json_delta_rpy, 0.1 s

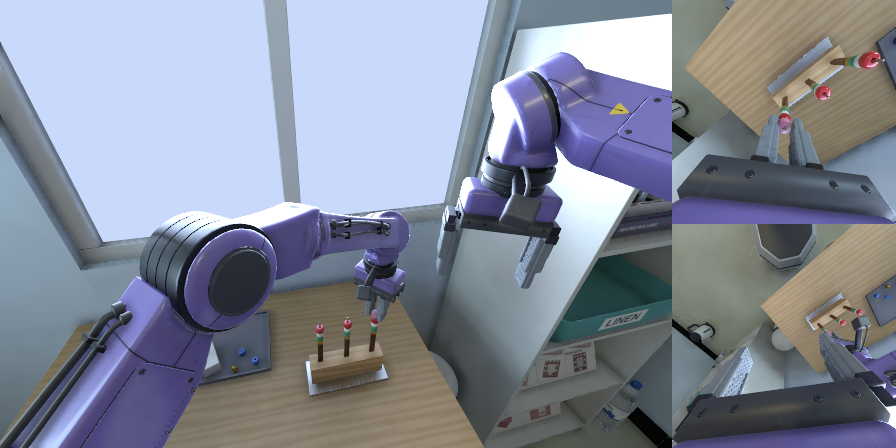R 478 -101 449, 0 0 -100, 0 100 0, 94. L 587 41 210, 0 -1 -100, 39 92 -1, 19. Base. Camera 138 22 700, 83 21 -51, 24 -97 0

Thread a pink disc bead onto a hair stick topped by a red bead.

{"left": {"grip": 0.00}}
